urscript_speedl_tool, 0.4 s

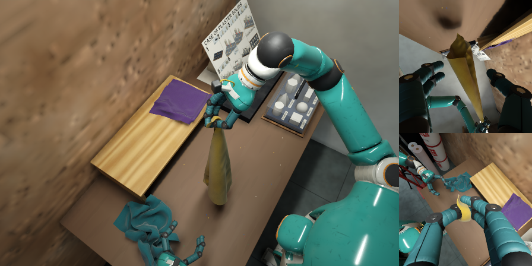R 12 577 374, -54 82 -19, -38 -4 92, 0, tips 0 -2 143, 12 -1 145, -12 1 146. L -72 906 166, 34 33 88, -83 -33 45, 80, tips 0 49 145, 12 -48 147, -12 -48 147. Base. Camera 1121, -3 86 51, 100 4 0

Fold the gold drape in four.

speedl(in_tool([0.006, 0.000, -0.012, -0.01, 0.04, 0.65]), a=5) # right
rq_move(255) # right
set_thumb([0.000, 0.000, 0.000]) # right
set_index([0.000, 0.000, 0.000]) # right
set_middle([0.000, 0.000, 0.000]) # right
speedl(in_tool([0.007, 0.001, 0.015, 0.02, 0.02, -0.02]), a=5) # left
rq_move(93) # left
set_thumb([0.000, 0.000, 0.000]) # left
set_index([0.000, 0.000, 0.000]) # left
set_middle([0.000, 0.000, 0.000]) # left
set_base([0.000, 0.000, 0.000])
